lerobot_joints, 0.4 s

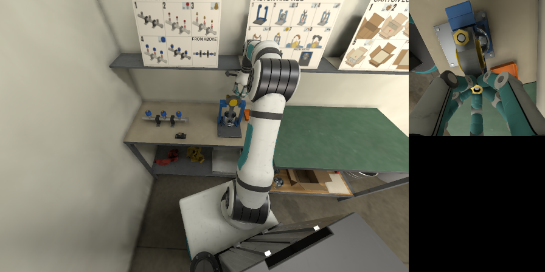R joints 28 30 75 0 75 63, 601 -283 261, -1 0 -100, -2 -100 0, 14, tips 0 -14 146, 14 -5 146, 9 13 146, -9 12 146, -14 -5 146. Torso joints 613. Base. Camera 13 160 771, 57 -20 -80, -33 -94 0
{"j1.pos": 27.6, "j2.pos": 30.2, "j3.pos": 75.4, "j4.pos": -0.1, "j5.pos": 74.9, "j6.pos": 63.5, "grip.pos": 9, "thumb_x.pos": 0.0, "thumb_y.pos": -14.2, "thumb_z.pos": 145.8, "index_x.pos": 14.1, "index_y.pos": -4.7, "index_z.pos": 146.2, "middle_x.pos": 9.2, "middle_y.pos": 12.9, "middle_z.pos": 146.2, "ring_x.pos": -9.2, "ring_y.pos": 12.2, "ring_z.pos": 146.1, "little_x.pos": -13.6, "little_y.pos": -4.8, "little_z.pos": 146.2, "t1.pos": 612.9, "forward.pos": 0.0, "left.pos": 0.0, "turn_left.pos": 0.0}

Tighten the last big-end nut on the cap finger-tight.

{"j1.pos": 27.8, "j2.pos": 29.5, "j3.pos": 76.1, "j4.pos": 0.0, "j5.pos": 74.0, "j6.pos": 62.1, "grip.pos": 0, "thumb_x.pos": 0.0, "thumb_y.pos": -13.4, "thumb_z.pos": 145.4, "index_x.pos": 12.3, "index_y.pos": -3.8, "index_z.pos": 145.3, "middle_x.pos": 8.1, "middle_y.pos": 10.8, "middle_z.pos": 145.2, "ring_x.pos": -8.1, "ring_y.pos": 11.2, "ring_z.pos": 145.1, "little_x.pos": -12.6, "little_y.pos": -4.9, "little_z.pos": 145.3, "t1.pos": 613.0, "forward.pos": 0.0, "left.pos": 0.1, "turn_left.pos": 0.0}
